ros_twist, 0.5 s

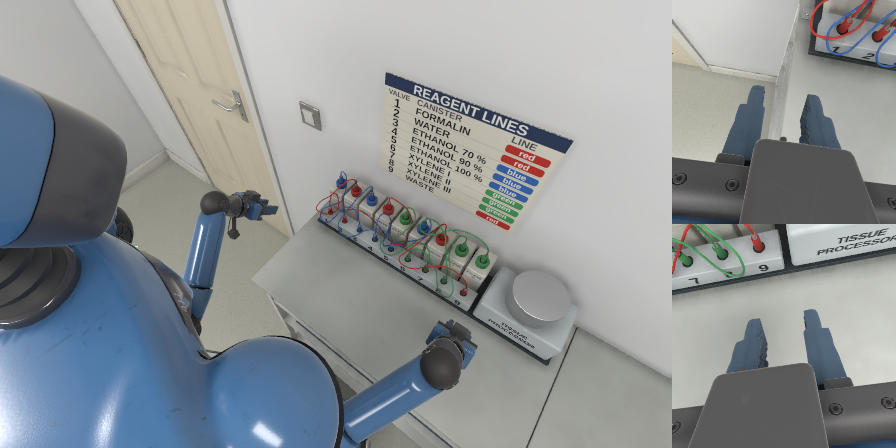R 466 -330 206, 67 0 -74, 0 -100 1, 34. L 466 331 205, 67 0 -74, 0 -100 0, 34. Base. Camera 106 -301 1065, 41 39 -82, 62 -78 -6

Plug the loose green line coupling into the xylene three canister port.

finished: true
